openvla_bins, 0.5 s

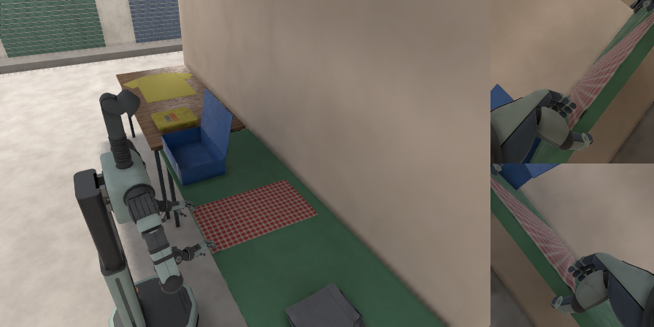R -190 440 1622, 44 46 77, 67 -74 7, 50, tips 13 8 105, 18 71 106, 3 71 105, -10 72 102. L -322 282 1830, 53 57 63, -80 58 14, 50, tips 13 -8 104, 18 -71 105, 3 -71 105, -10 -71 102. Base. Camera 1330, 2 -80 -59

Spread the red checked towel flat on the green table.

129 135 133 128 128 128 158 128 128 128 128 128 128 128 128 128 128 128 128 128 135 133 128 128 128 158 128 128 128 128 128 128 128 128 128 128 128 128 128 128 128
